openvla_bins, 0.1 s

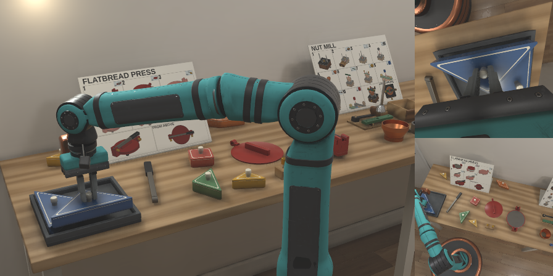R -306 148 1319, 2 92 39, -88 20 -43, 17. Base. Camera 1593, -2 -92 -39

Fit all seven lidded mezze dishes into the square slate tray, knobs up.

128 130 129 128 128 128 0 128 128 128
